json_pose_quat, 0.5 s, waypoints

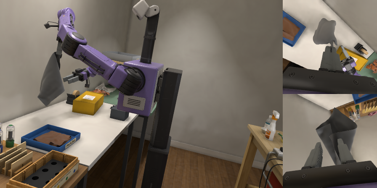R 545 -103 250, 43 85 -31, -89 45 0, 41. L 557 5 427, 17 -9 -98, 43 -89 15, 2. Base. Camera -146 1205 554, 15 -96 -22, -97 -19 17
{"right": {"position": [0.545, -0.103, 0.250], "rotation": [0.500, -0.425, 0.689, 0.307], "gripper": 0.041}, "left": {"position": [0.557, 0.005, 0.427], "rotation": [0.062, 0.969, 0.226, 0.074], "gripper": 0.002}, "base": [0.000, 0.000, 0.000]}

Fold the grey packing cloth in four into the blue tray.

{"right": {"position": [0.558, -0.089, 0.251], "rotation": [0.480, -0.484, 0.632, 0.368], "gripper": 0.038}, "left": {"position": [0.556, 0.005, 0.427], "gripper": 0.003}}
